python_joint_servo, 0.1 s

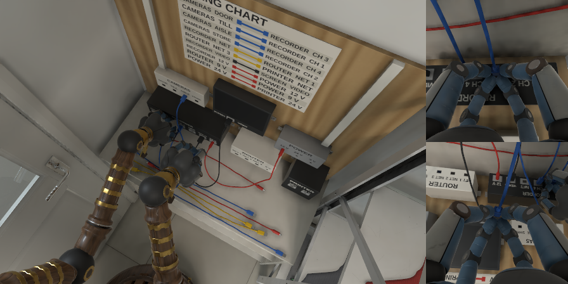R joints -34 15 -1 111 -24 -87 -23, 700 59 244, 70 0 -71, 44 78 44, 12, tips 0 -19 178, 18 5 179, 1 12 176, -11 -1 176. L joints -28 13 35 94 1 -62 -58, 813 251 89, 69 -2 -72, -48 74 -48, 10, tips 0 20 176, 21 -6 178, 4 -10 172, -8 3 171. Torso joints 531. Base. Camera 409 -166 1264, 33 17 -93, 48 -88 0
right.servo_j([-0.599, 0.259, -0.024, 1.941, -0.417, -1.523, -0.399])
right.gripper.move(0.012)
right.move_thumb(0.000, -0.019, 0.178)
right.move_index(0.018, 0.005, 0.179)
right.move_middle(0.001, 0.012, 0.176)
right.move_ring(-0.011, -0.001, 0.176)
left.servo_j([-0.489, 0.227, 0.619, 1.646, 0.011, -1.078, -1.008])
left.gripper.move(0.010)
left.move_thumb(0.000, 0.020, 0.176)
left.move_index(0.021, -0.006, 0.178)
left.move_middle(0.004, -0.010, 0.172)
left.move_ring(-0.008, 0.003, 0.171)
torso.move(0.531)
base.move(0.000, 0.000, 0.000)

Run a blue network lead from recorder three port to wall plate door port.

right.gripper.move(0.000)
right.move_thumb(0.000, -0.014, 0.176)
right.move_index(0.012, 0.000, 0.176)
right.move_middle(0.000, 0.012, 0.175)
right.move_ring(-0.010, 0.000, 0.175)
left.servo_j([-0.488, 0.227, 0.619, 1.645, 0.012, -1.079, -1.009])
left.gripper.move(0.013)
left.move_thumb(0.000, 0.021, 0.177)
left.move_index(0.023, -0.005, 0.177)
left.move_middle(0.004, -0.013, 0.172)
left.move_ring(-0.012, 0.002, 0.172)
